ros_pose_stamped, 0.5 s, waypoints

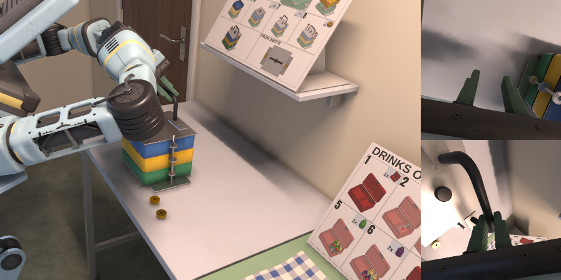R 567 -162 265, 65 -25 -72, 74 -2 67, 12. L 555 104 157, 20 1 -98, 3 -100 0, 36. Base. Camera 46 -1097 711, 51 72 -48, 84 -54 9
right_pose: {position: {x: 0.5666, y: -0.1623, z: 0.2650}, orientation: {x: 0.692, y: 0.619, z: 0.171, w: 0.331}}
right_gripper: {position: 0.0116}
left_pose: {position: {x: 0.5552, y: 0.1037, z: 0.1565}, orientation: {x: -0.995, y: -0.016, z: -0.098, w: 0.003}}
left_gripper: {position: 0.0364}
base: {forward: 0.0000, left: 0.0000, turn_left: 0.000}

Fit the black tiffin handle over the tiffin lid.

right_pose: {position: {x: 0.5495, y: -0.1568, z: 0.2492}, orientation: {x: 0.694, y: 0.619, z: 0.168, w: 0.328}}
right_gripper: {position: 0.0000}
left_pose: {position: {x: 0.5552, y: 0.1035, z: 0.1565}, orientation: {x: -0.995, y: -0.015, z: -0.099, w: 0.003}}
base: {forward: 0.0007, left: 0.0000, turn_left: 0.000}
